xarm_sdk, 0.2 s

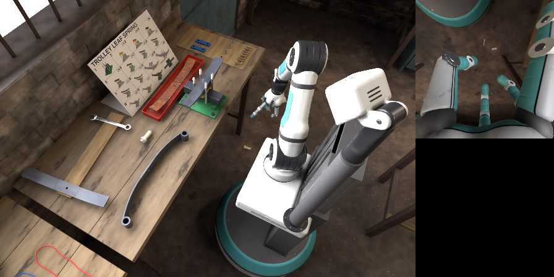R 216 -378 737, 0 1 -100, 57 -82 -1, 55, tips 0 -36 146, 112 -37 129, 21 29 146, -21 29 147, -112 -36 129. Base. Camera 84 594 1923, 25 -47 -85, -89 -46 0
arm.set_servo_cartesian([215.9, -377.7, 736.7, -179.4, -0.6, 35.0])
arm.set_gripper_position(297)
arm.move_thumb(0.0, -35.7, 146.4)
arm.move_index(112.5, -36.5, 129.4)
arm.move_middle(20.6, 28.7, 146.2)
arm.move_ring(-21.0, 29.0, 146.5)
arm.move_little(-112.3, -36.3, 129.4)
base.move(0.0, 0.0, 0.0)

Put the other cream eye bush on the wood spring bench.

arm.set_servo_cartesian([221.2, -394.8, 677.1, -179.9, -0.3, 28.1])
arm.move_thumb(0.0, -35.8, 146.4)
arm.move_index(111.9, -36.5, 129.7)
arm.move_middle(20.6, 28.8, 146.1)
arm.move_ring(-21.6, 29.5, 146.5)
arm.move_little(-112.4, -36.3, 129.3)
base.move(0.0, 0.1, 0.0)
